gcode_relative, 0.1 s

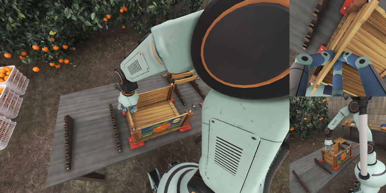R 377 162 197, 4 6 -100, 2 -100 -6, 2, tips 0 -15 146, 5 3 147, -6 3 146. Base. Head -18 52. Camera 44 186 721, 59 -20 -79, -32 -95 0

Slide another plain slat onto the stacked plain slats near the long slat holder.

G91 G1 X0.0 Y0.0 Z-4.6 A-0.1 B-0.2 C0.0 S1.1
